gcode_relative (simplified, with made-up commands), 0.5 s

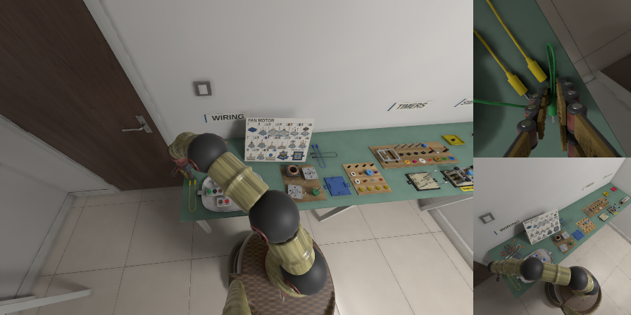R 517 479 21, 0 0 -100, 43 90 0, 11. Base. Camera 49 197 931, 55 -2 -83, -3 -100 1

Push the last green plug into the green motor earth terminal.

G91 G1 X-0.4 Y-0.4 Z36.0 A0.0 B0.0 C0.0 S8.8
